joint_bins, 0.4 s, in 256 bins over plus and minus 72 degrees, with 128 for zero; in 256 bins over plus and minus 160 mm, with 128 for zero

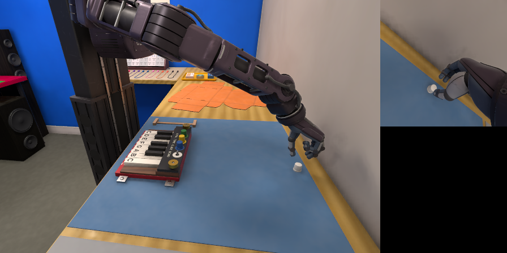R joints 80 23 -114 57 73 -29 38, 657 -111 57, 0 0 -100, 97 26 0, 26, tips 13 21 105, 20 59 106, 6 59 105, -9 34 56, -18 33 50. Torso joints 711. Base. Camera 565 -639 374, -35 82 -46, 92 39 -2

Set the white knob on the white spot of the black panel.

127 127 129 126 130 128 126 81 128 128 128 128 128 128 128 128 128 128 128 128 128 128 128 128 128 128 128
